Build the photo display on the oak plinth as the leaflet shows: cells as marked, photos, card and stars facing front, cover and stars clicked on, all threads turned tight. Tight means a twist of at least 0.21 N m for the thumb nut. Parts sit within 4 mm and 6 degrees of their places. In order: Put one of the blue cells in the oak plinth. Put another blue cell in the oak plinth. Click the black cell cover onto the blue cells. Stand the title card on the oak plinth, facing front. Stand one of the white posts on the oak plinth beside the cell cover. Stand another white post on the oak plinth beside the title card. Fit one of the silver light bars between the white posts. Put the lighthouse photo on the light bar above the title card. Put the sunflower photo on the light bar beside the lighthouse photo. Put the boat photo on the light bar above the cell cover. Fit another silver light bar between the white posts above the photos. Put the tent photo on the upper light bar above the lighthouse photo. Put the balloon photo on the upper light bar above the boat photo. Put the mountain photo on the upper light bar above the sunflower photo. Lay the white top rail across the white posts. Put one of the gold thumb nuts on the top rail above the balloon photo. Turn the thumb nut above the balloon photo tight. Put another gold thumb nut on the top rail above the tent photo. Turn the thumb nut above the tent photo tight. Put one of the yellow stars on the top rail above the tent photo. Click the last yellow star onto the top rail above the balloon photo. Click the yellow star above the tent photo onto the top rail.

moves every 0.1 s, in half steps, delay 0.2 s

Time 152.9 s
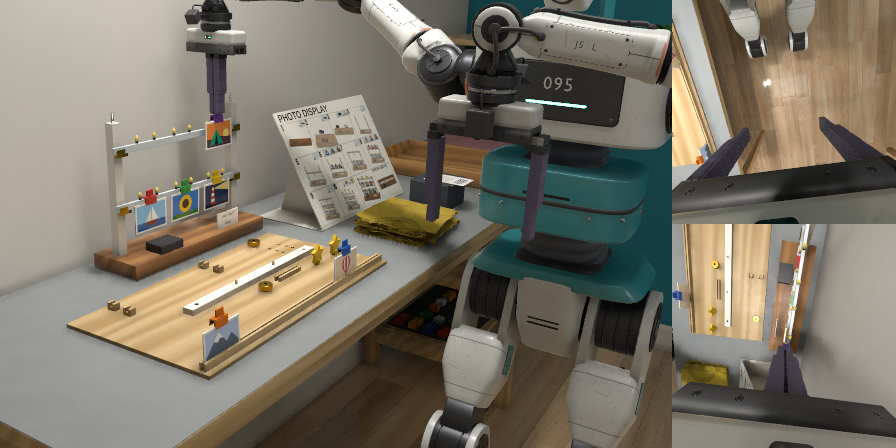C517 R440566654500600500416500554002e515499662 L553575493500600500584500446128e625518474

R496508502
R494516501
R494522501
R496522502
R496518502
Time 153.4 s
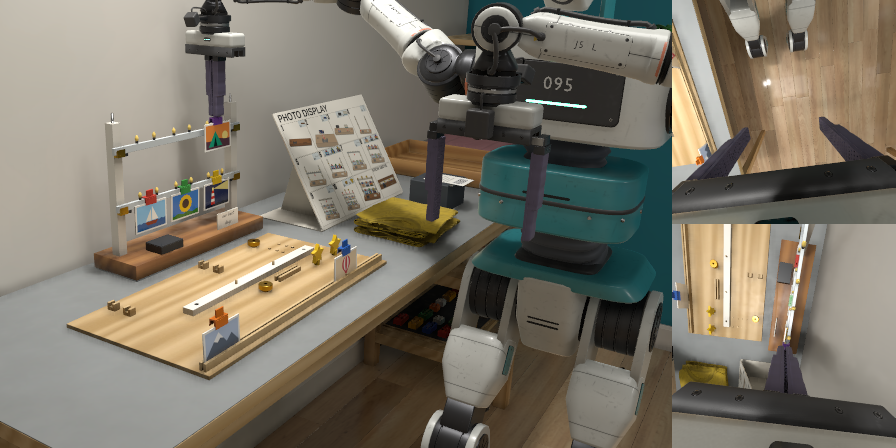C517 R439569655500600500416500554002e514500662 L553575493500600500584500446128e625518474

R497514501
R497508501
hold
R500502500
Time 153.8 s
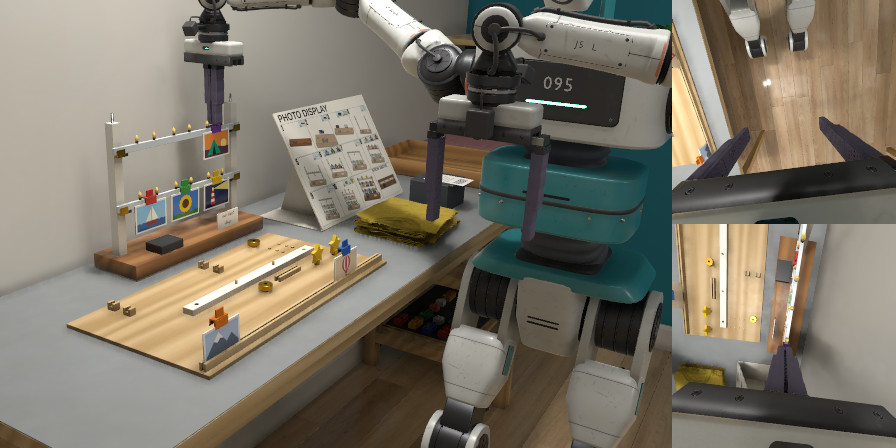C517 R439572655500600500416500554002e513501662 L553575493500600500584500446128e625518474

hold
hold
R500502500500500500515
hold
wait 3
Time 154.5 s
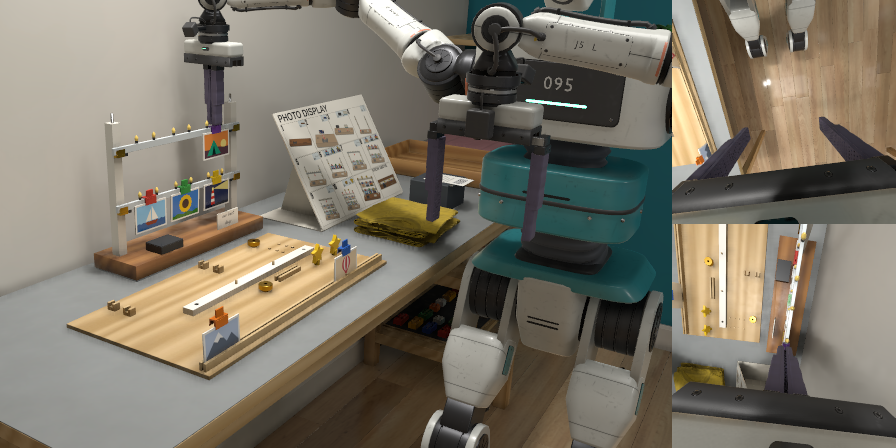C517 R439572655500600500416500554002e513501662 L553575493500600500584500446128e625518474

hold
R500500500
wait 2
R500488500
R502474497500500500506
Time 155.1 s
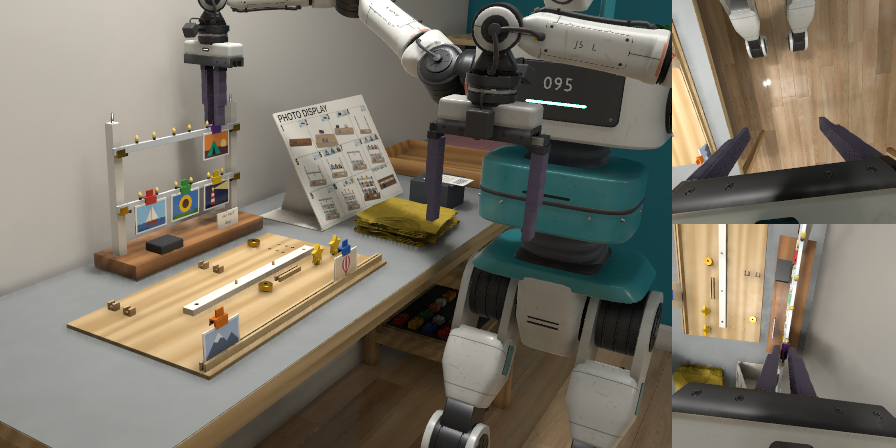C517 R438573655500600500416500554017e513501662 L553575493500600500584500446128e625518474

R515460486503500499500
R532454471504500498500
R549472453505500496500
R562498441506500494500
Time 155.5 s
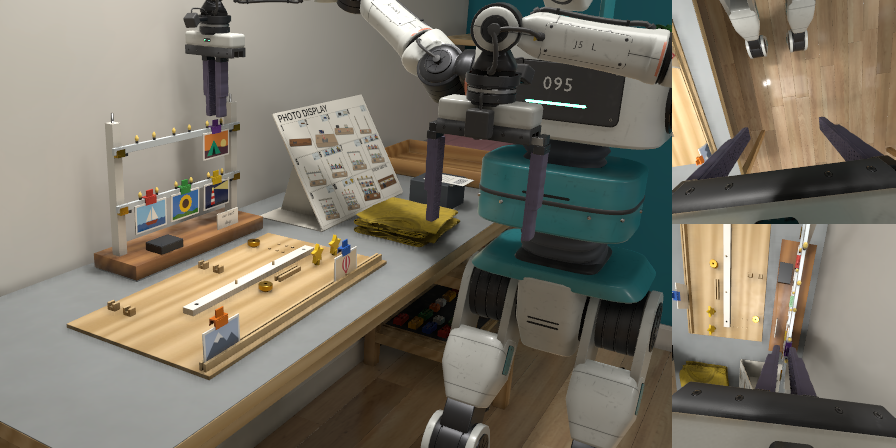C517 R442565652501600501416500554017e516497661 L553575493500600500584500446128e625518474

R568524435506500494500
R569540433506500494500
R569546433506500494500
R569548433506498494500
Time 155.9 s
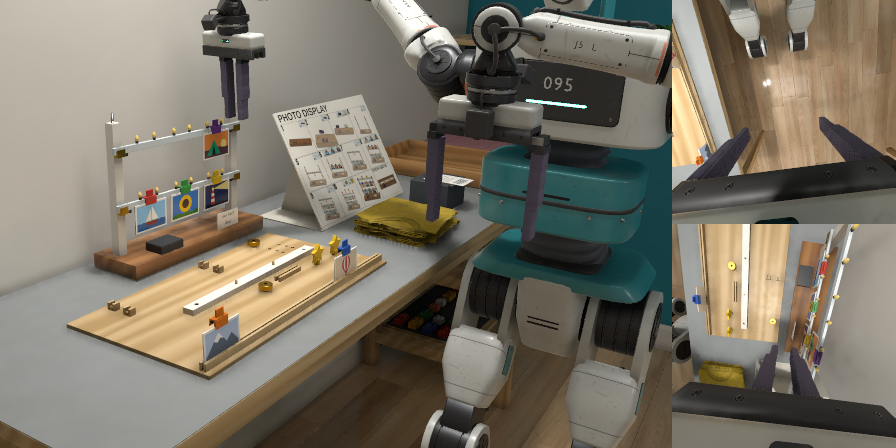C517 R456568638504600507416500554023e522491661 L553575493500600500584500446128e625518474

R569548433506498494500e494510506
R568546432505500496500e484518506
R568546432503500495500
R569548433504500493500
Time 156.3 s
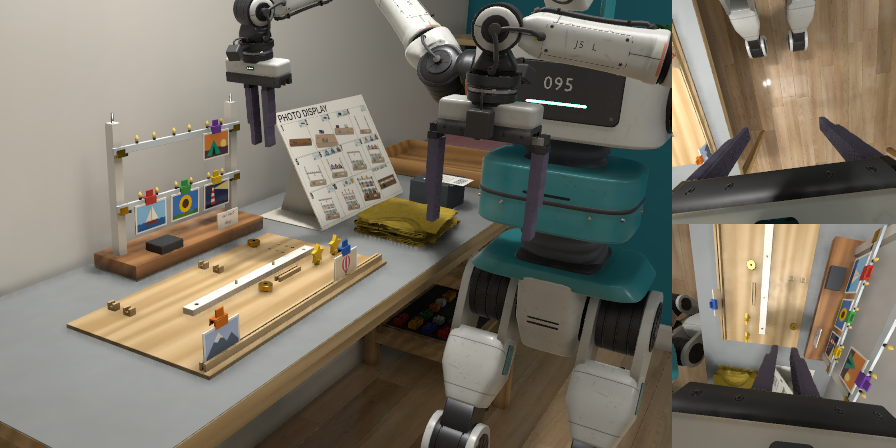C517 R470578625507599512415499553023e523490661 L553575493500600500584500446128e625518474

R569548433506500494500
R568546432506500494500
R568546432506500494500
R568548432506500494500
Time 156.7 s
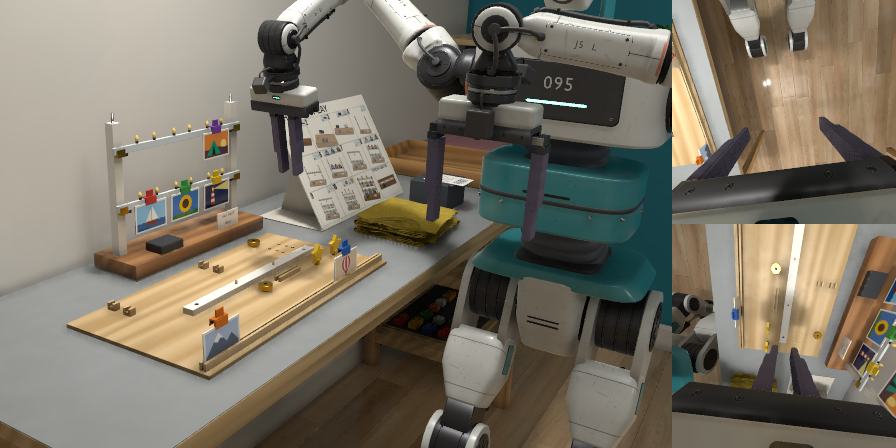C517 R487589608510598518415499553023e513492655 L553575493500600500584500446128e625518474

R569548433504500493500
R567546437503500495500e429556447
R560546444505500496500e436550442
R551544453502500497500e445558446
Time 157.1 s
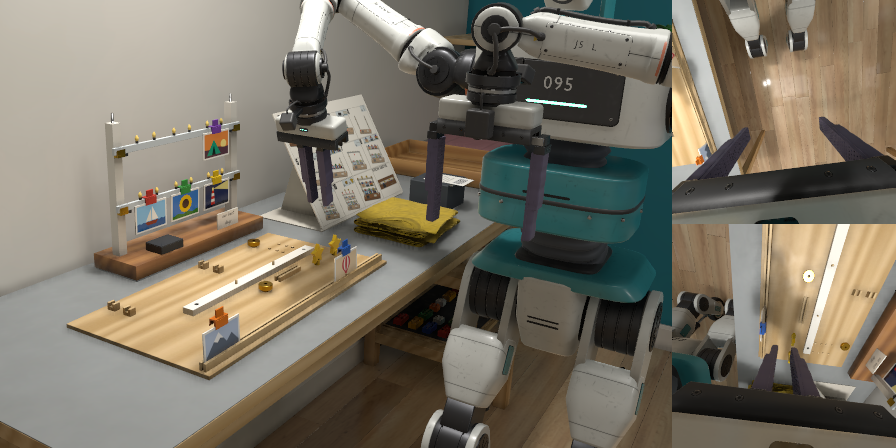C517 R502600593514596523415500553023e497501645 L553575493500600500584500446128e625518474

R535534470499500497500e465548469
R515522488499500497500e484524484
R503510495e493510496
hold
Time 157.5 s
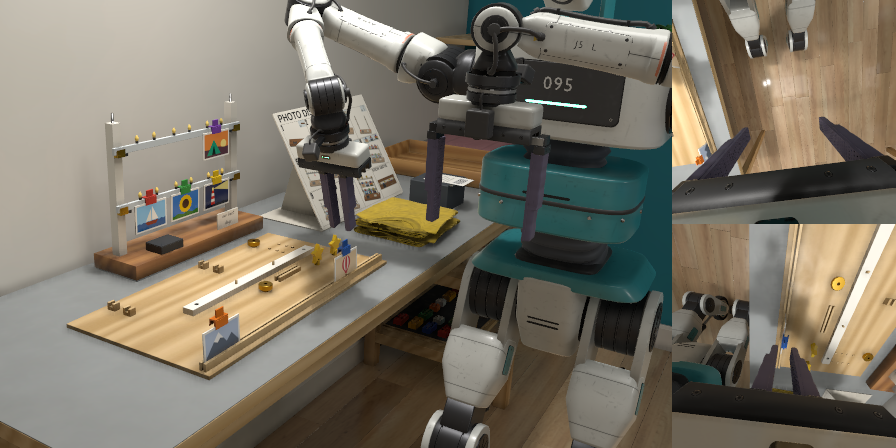C517 R510607587515595526415500552023e489509637 L553575493500600500584500446128e625518474

hold
hold
R499504502
R499512504
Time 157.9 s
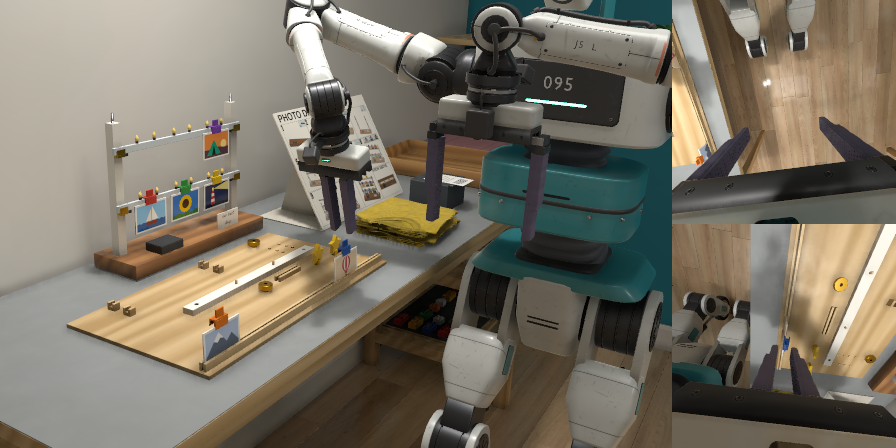C517 R510608586516595525415500552023e488511636 L553575493500600500584500446128e625518474

R500520507501498503500
R503528509
R503528509
R504526508
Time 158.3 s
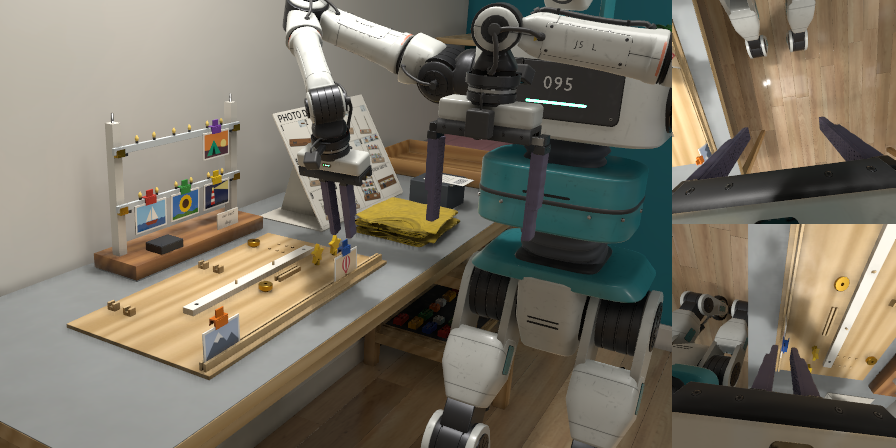C517 R510611588515596526414499552023e488511636 L553575493500600500584500446128e625518474

R502518504
R501508503
R500502500
hold
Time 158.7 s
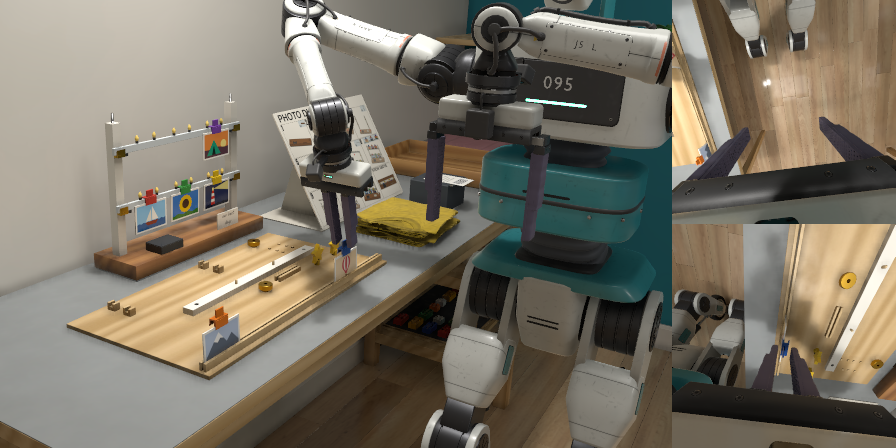C517 R510616589515596526414499552023e487514635 L553575493500600500584500446128e625518474

hold
R500500500500500500477
hold
hold
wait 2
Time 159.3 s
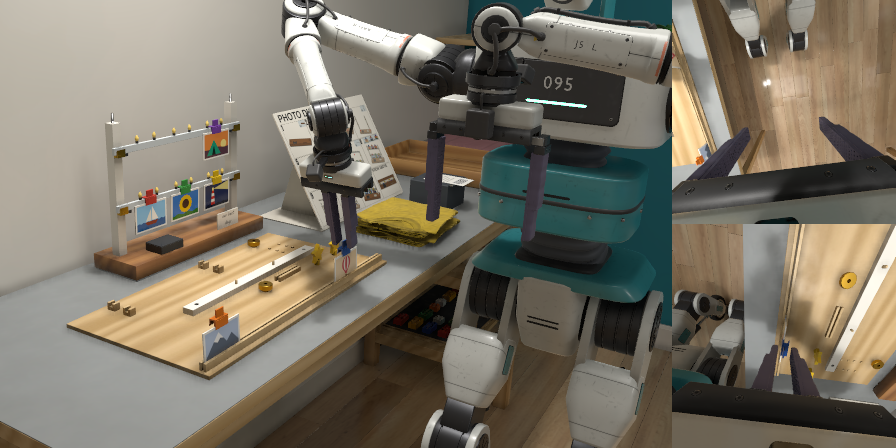C517 R510616589515596526414499552004e487514635 L553575493500600500584500446128e625518474

hold
hold
hold
R497494501
R497484501
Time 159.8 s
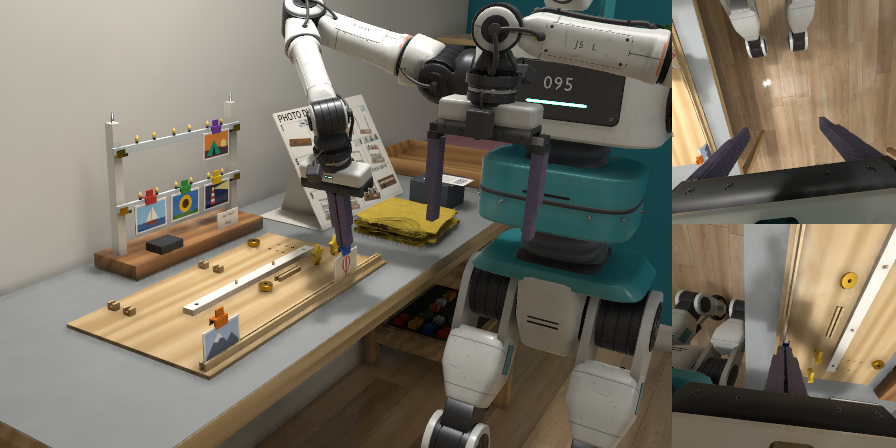C517 R511616589515596525414500552002e487514636 L553575493500600500584500446128e625518474

R499472502
R497460505
R485454514
R470450526
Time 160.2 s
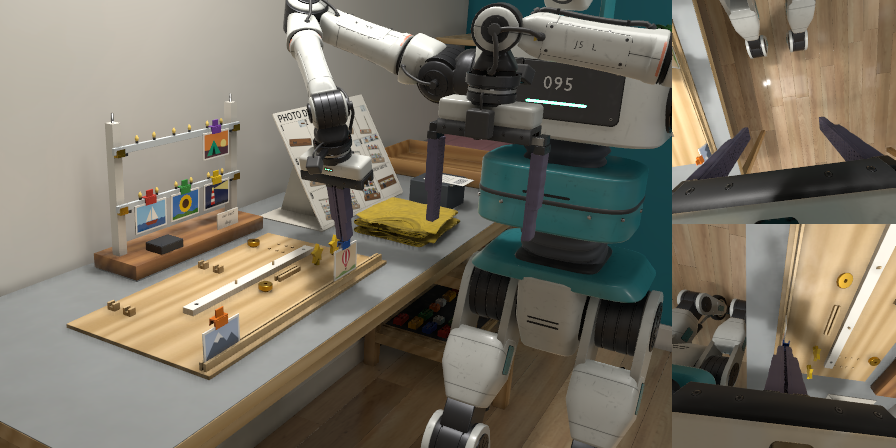C517 R510612589515596525414499552002e488512637 L553575493500600500584500446128e625518474

R453448541
R440448553
R432448558500502500500
R432446558
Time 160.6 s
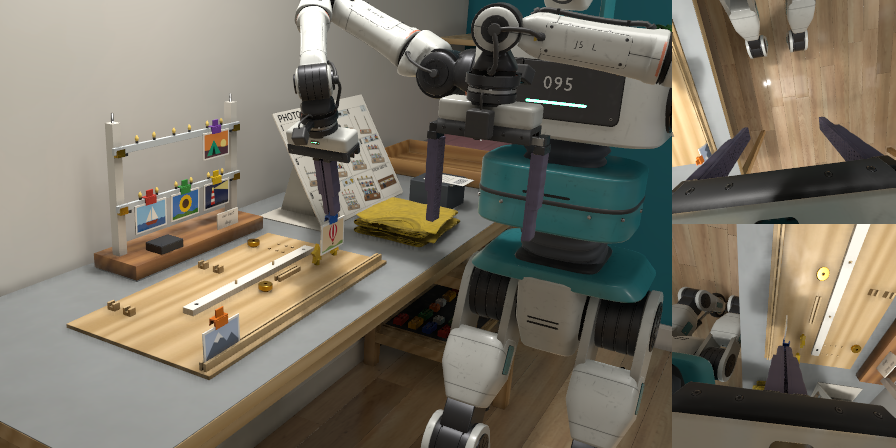C517 R502600596515596525414500552002e496503644 L553575493500600500584500446128e625518474

R434446559503500499500
R434446559
R432448558502500501500
R432448558
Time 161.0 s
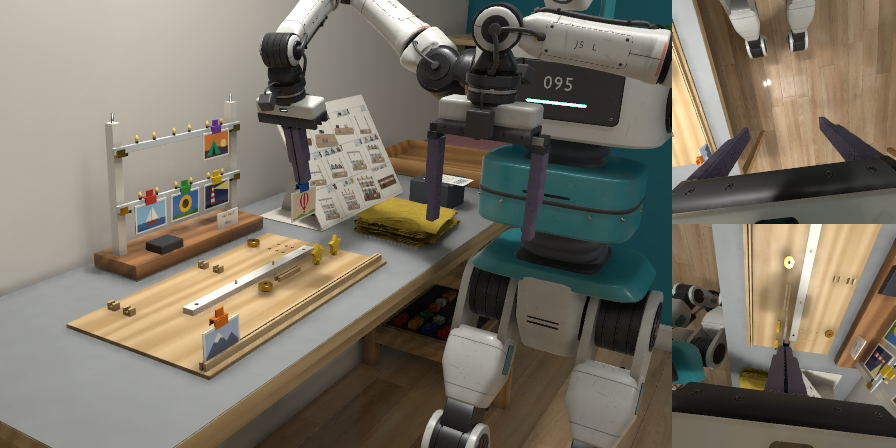C517 R485587611516596524415501553002e510493653 L553575493500600500584500446128e625518474

R432446558
R432446558502502501500
R432448558
R432448558
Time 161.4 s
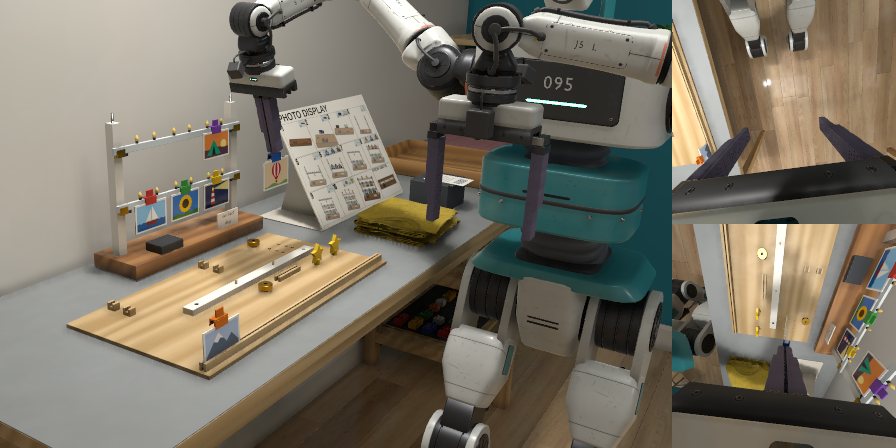C517 R472576622516596524415501553002e514491656 L553575493500600500584500446128e625518474

R432448558503500499500
R433448556
R434450554
R439452551
